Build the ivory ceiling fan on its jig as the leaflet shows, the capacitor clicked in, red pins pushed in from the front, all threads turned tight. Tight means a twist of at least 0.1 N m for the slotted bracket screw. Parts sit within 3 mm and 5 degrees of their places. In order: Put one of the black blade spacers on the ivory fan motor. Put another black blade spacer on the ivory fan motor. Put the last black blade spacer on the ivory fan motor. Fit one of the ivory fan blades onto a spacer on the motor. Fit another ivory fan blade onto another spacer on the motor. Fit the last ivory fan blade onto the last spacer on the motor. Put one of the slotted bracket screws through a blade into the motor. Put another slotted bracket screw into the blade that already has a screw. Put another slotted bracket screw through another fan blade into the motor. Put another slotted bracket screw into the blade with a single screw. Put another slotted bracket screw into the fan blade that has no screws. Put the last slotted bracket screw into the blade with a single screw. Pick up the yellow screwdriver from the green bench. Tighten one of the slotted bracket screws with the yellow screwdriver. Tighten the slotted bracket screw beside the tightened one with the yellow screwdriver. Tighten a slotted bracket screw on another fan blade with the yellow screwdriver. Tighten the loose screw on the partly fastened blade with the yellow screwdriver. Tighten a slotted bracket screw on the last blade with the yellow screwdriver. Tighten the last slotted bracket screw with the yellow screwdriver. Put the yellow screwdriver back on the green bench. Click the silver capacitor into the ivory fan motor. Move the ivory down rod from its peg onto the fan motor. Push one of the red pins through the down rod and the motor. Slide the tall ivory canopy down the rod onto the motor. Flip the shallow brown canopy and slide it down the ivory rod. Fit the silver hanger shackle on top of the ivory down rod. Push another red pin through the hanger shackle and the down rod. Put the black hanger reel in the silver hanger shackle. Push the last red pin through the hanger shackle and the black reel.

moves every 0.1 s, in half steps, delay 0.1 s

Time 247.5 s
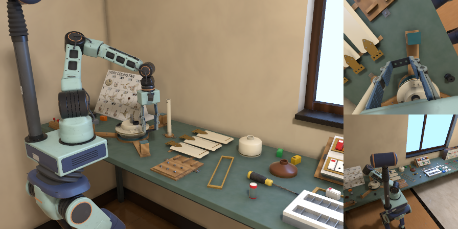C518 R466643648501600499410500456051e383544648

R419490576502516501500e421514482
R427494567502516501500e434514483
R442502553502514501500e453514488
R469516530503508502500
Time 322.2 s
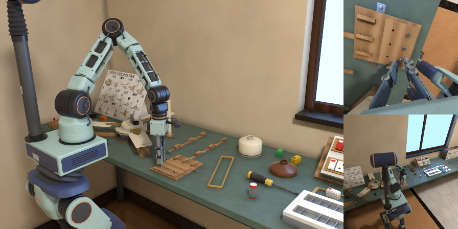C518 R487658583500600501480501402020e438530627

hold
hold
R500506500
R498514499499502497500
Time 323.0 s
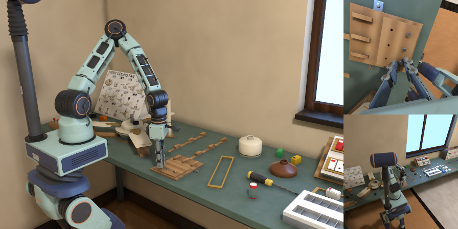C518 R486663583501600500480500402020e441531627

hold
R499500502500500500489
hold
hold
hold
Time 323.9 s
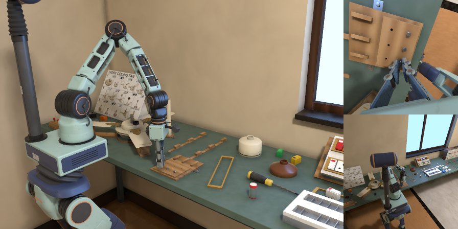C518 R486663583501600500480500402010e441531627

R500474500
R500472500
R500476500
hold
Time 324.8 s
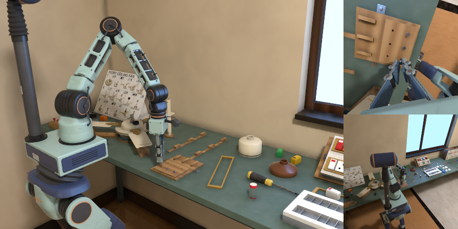C518 R486656583501600500479500402010e435527627

R478442545496498507500
R464442570495498508500
R451452590495498508500e394498534
R443466602496500507500e393508533
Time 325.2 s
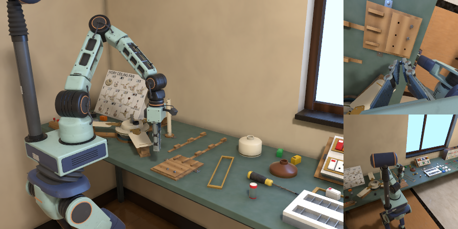C518 R480644595497600497481497402010e415525633

R440478607496500507500e397512526
R437484607497498505500e404514519
R437488607499498504500e411514511
R437492607e418516504
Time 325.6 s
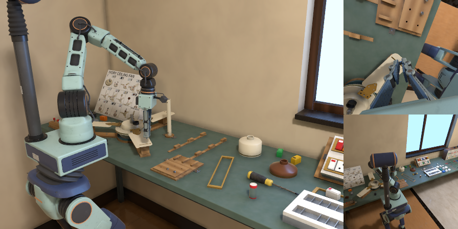C518 R467639618493600494482493402010e393528637

R436496606501500503500e423518500
R434496605e427518498
R434498605e434518495
R431500606503500499500e438520493
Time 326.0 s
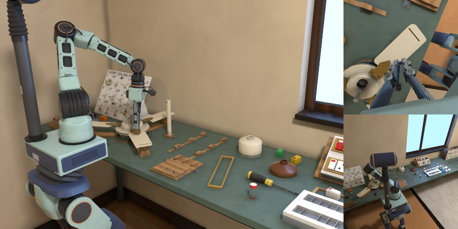C518 R452637641492599493482492402010e376533637

R432502604504502498500e441522492
R429502604507502497500e443524492
R430504600507502497500e448524492
R432508597506500494500e451526492
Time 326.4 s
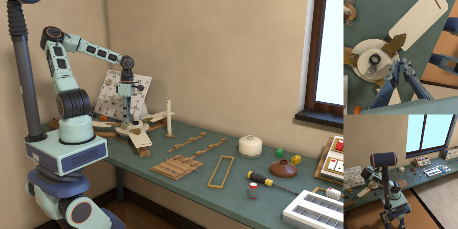C518 R438638661494600495481494402010e365537636

R440516585507502493500e455528492
R452524566507502493500e461526494
R476530537506500494500e477520502
R492532512e493514507
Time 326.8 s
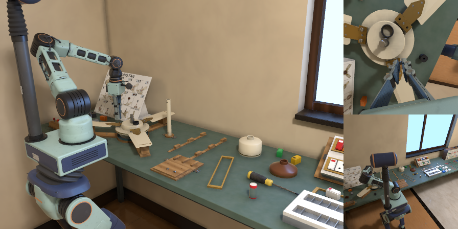C518 R424642681500600499480499402010e354545635

R500520500
R501506498
hold
hold
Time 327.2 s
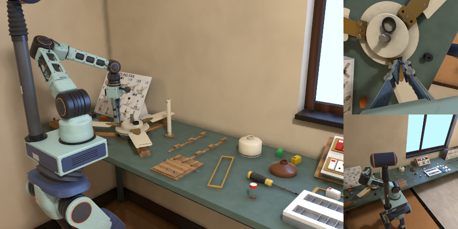C518 R424645681500600500480500402010e354546636

hold
R502504501500502500500
R502510501
R502512501
R502512501
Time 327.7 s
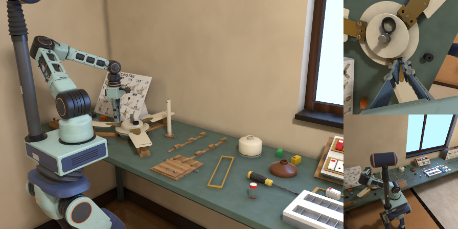C518 R424646681500600500480500402010e355546636

R502510501
R502510501
R500510500
hold
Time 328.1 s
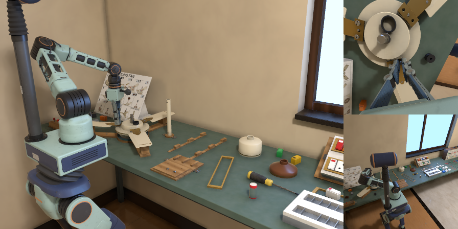C518 R424649682500600500480500402010e355547637

R500500500500500500500
hold
hold
hold
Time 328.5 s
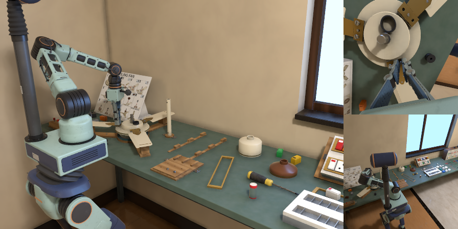C518 R424649682500600500480500402009e355547637

hold
hold
R500500500501500498507
hold
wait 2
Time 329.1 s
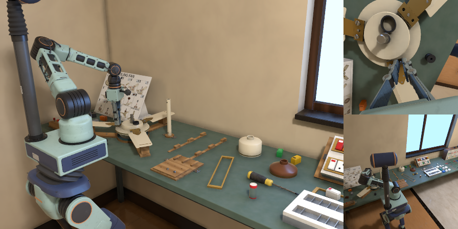C518 R424649682500600501480501402016e355547637

R501494498
R501472498499502502500
R510454485497508505500
R529454455493518510503
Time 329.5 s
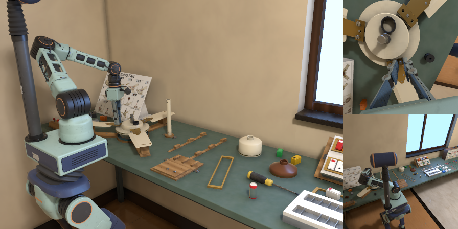C518 R424645681499600500478500402017e356544635

R548464426488526514500e543478511
R560478408487526513500e549486520
R564488398489526510500e553486521
R565496397490526508500e555488522
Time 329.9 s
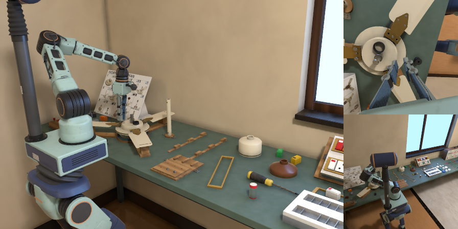C518 R436638664490599494461490408020e367539638

R566500395491524503500e560494522
R567504398492522502500e560498522
R567506398493524500500e566500524
R568508396491524499500e571502523
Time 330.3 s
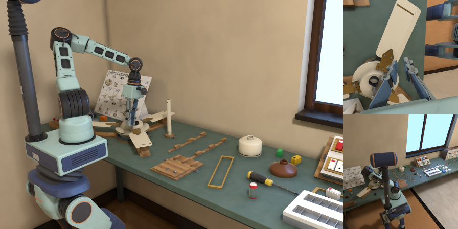C518 R451638641485598491445484418020e381538643

R568508396492524497500e578504520
R567510398496524495500e583504516
R567512398497526493500e588504512
R568514396495526492500e594506506
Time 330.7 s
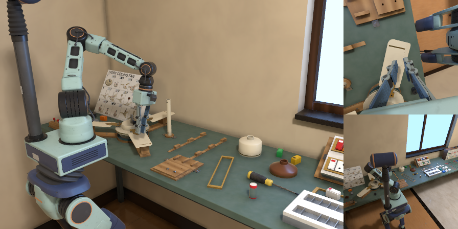C518 R466640618485598491430483430020e400538646

R567516398497526491500e599508498
R566518399499526490500e602508490
R567522401500528488500e607508479
R567528401504530486500e609508468
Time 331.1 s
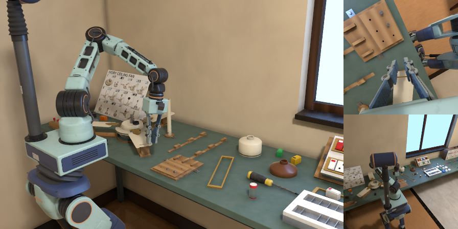C518 R478643598488599492418486444020e418539645

R560536412505528484500e601510463
R546546432506526483500e582512465
R531550456504522486500
R516546479503512492500
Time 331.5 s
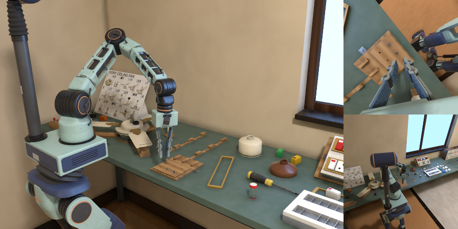C518 R492653578498600500406498465020e444542636

R505532496501504496500
R502516501
hold
R499500502
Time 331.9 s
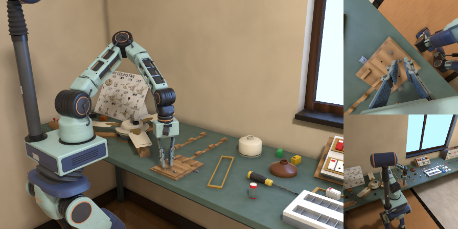C518 R493658576500600500405500469020e447544636

hold
R500504500
R502512501
R502518501500498500500
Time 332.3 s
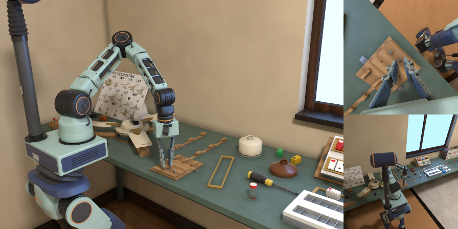C518 R493659576501600500405501469020e447544636

R502520501
R502516501
hold
hold
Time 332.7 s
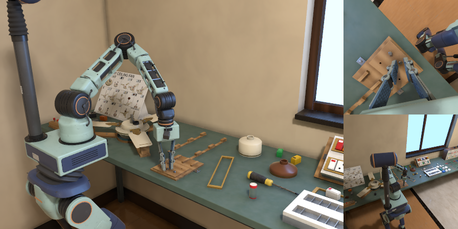C518 R494663576500600500405500468020e449545636

R500500500500500500489
hold
hold
hold
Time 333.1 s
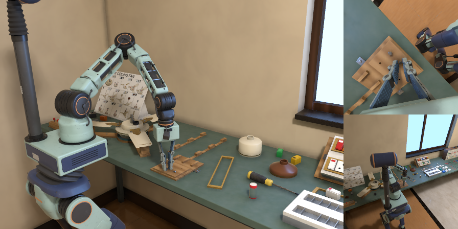C518 R494663577500600500405500468010e449546636

hold
R500490500500500500497
R500476500
R500470500
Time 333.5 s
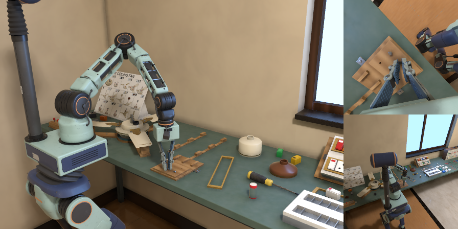C518 R494662576500600500405500468010e448545636

R500474500e486490503
R500484500e492496505
Re496500502
hold
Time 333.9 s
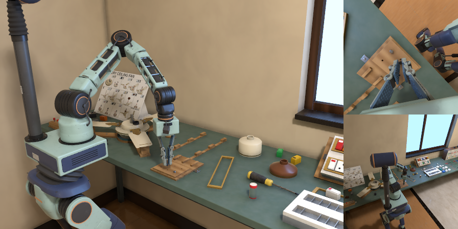C518 R494657577501600500405501468009e445543636

hold
R496480509501500503500
R493458522
R483448548501500506500
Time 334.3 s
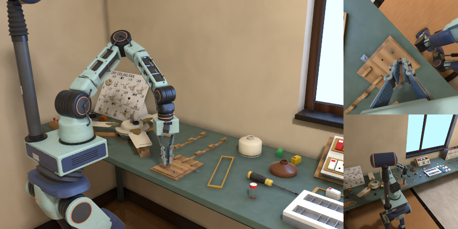C518 R493654578499600500405500468009e441540636

R471450574502502508500e427488531
R462456592502502508500e414494537
R454466599500500507500e406496534
R449476603501500506500e400498528
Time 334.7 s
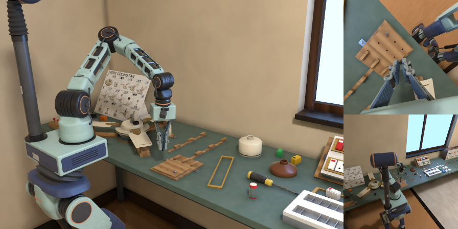C518 R487644592495600501405496469009e428538642

R447482604e399502523
R445488603501500503500e401506517
R445492603e402508510
R443494602e403512506
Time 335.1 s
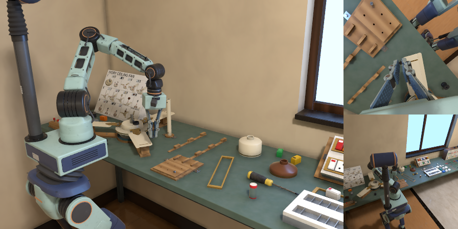C518 R475640615493600501405494469009e405539647

R442498600501500498500e405516503
R439500601e407518497
R439502601502500497500e410520491
R438506598501500496500e414524489
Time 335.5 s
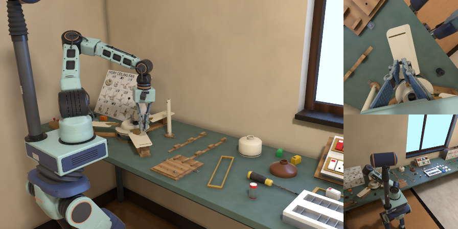C518 R460639641494600501405495468009e378544647

R441508590501500496500e424526489
R448510580502500494500e432526487
R457512563502500494500e446524488
R474522536502500497500
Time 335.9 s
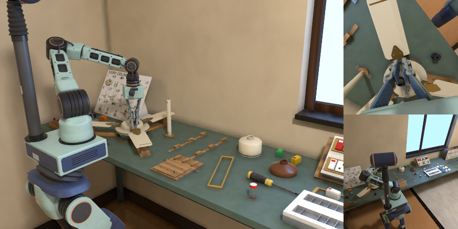C518 R448641659499600500405499469009e363551645

R492528512501500498500
R502518501
hold
R500500500
